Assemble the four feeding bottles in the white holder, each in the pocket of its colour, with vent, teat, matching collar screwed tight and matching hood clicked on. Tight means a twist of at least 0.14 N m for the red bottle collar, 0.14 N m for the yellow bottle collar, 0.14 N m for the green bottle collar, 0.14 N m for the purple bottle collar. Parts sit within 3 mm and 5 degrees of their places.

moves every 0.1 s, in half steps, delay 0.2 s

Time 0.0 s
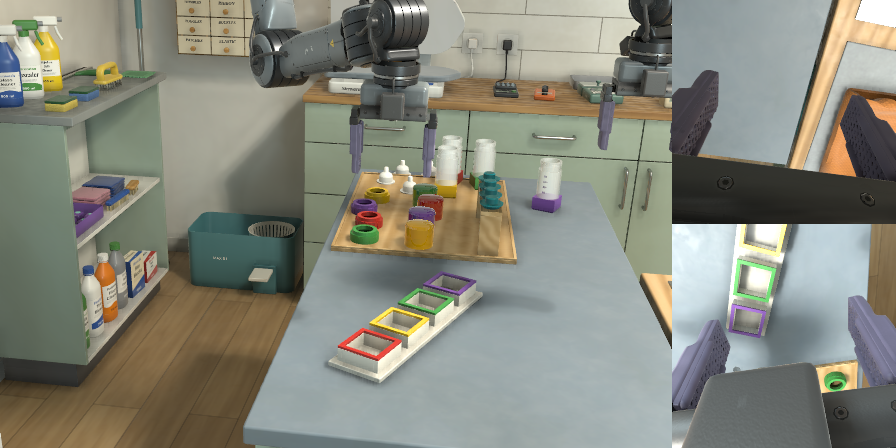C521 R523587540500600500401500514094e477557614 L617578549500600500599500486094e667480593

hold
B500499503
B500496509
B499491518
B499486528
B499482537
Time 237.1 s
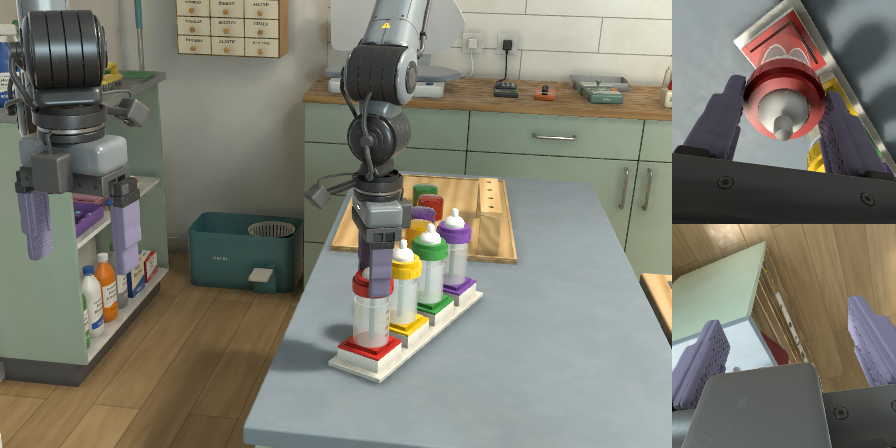C521 R437584444500600500405500531094e406561523 L517620512500600500482500598057e531502567

L500502500500500500512
hold
hold
hold
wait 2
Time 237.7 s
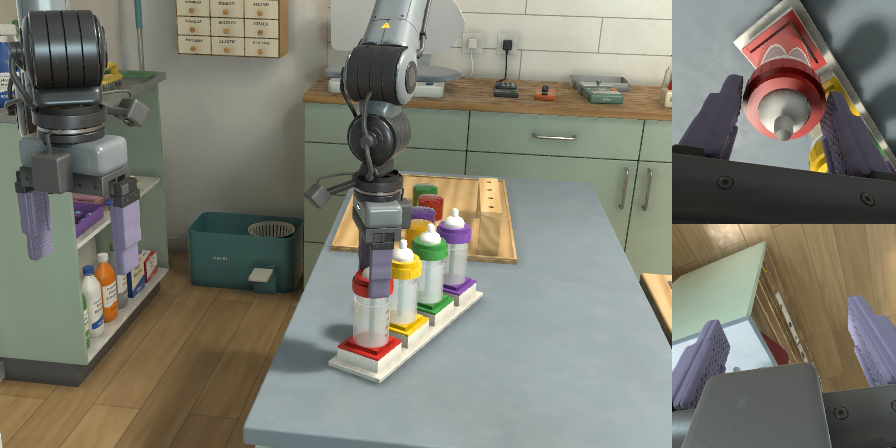C521 R437584444500600500405500531094e406561523 L517620512500600500482500598069e531502567

L500500500500474500500
L500500500500430500500
L500500500500402500500
L500500500500396500500
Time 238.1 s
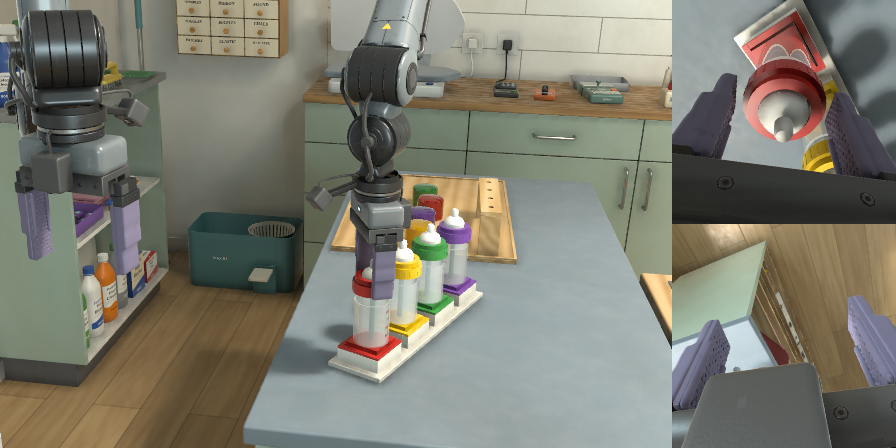C521 R437584444500600500405500531094e406561523 L517620512500600500458500591069e532504568

L500500500500394500500
L500500500500392500500
L500500500500394500500
L500500500500394500500
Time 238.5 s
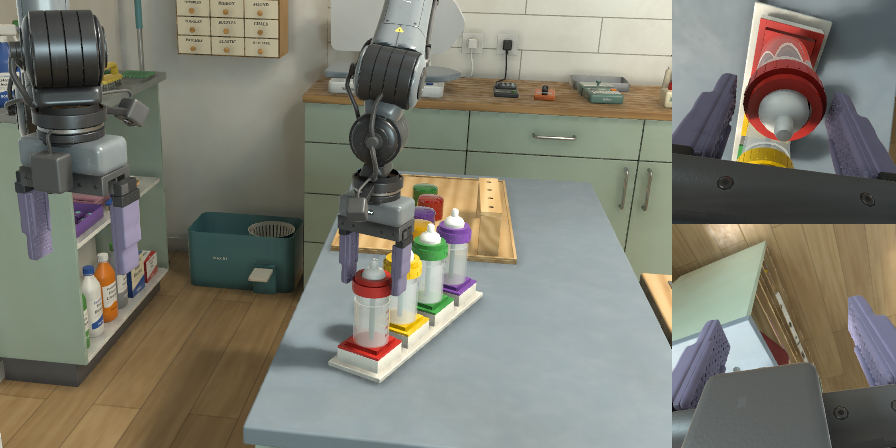C521 R437584444500600500405500531094e406561523 L517620512500600500405500531069e532511572

L500500500500394500500
L500500500500394500500
L500500500500394500500
L500500500500394500500
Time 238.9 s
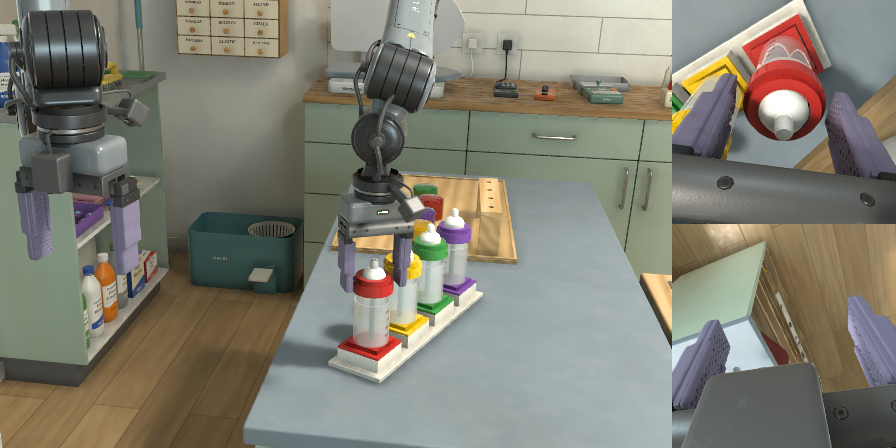C521 R437584444500600500405500531094e406561523 L517620513499600500413499451069e532518576

L500500500500394500500
L500500500500394500500
L500500500500394500500
L500500500500394500500
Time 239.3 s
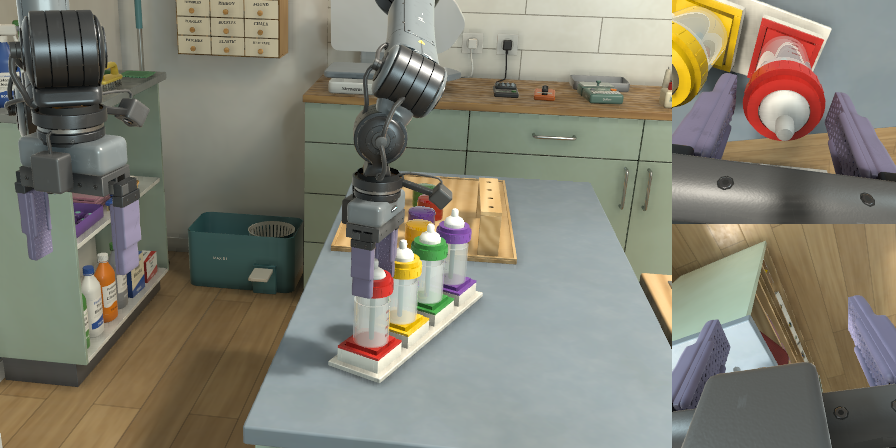C521 R437584444500600500405500531094e406561523 L517620513500600500477500403069e530524580

L500500500500394500500
L500500500500394500500
L500500500500418500500
L500502500500462500500
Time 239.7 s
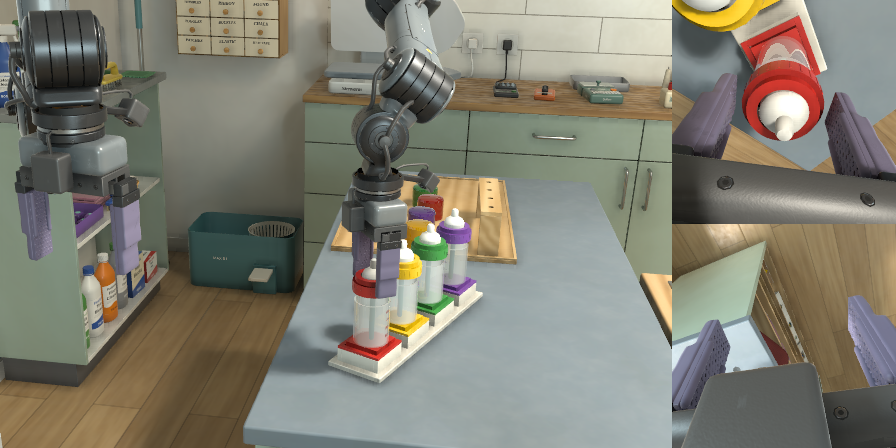C521 R437584444500600500405500531094e406561523 L517620513500600499556500417069e527529583

hold
hold
L500500500500502500481
hold
